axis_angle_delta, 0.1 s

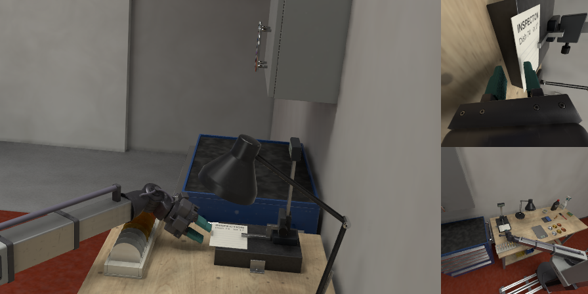R 628 595 53, 87 -1 -50, 50 0 87, 32. Base. Camera 675 -901 794, -1 95 -30, 100 4 8

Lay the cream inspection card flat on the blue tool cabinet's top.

position: 0.4 0.1 0.0; rotation: -0.08 -0.99 0.13 0.1
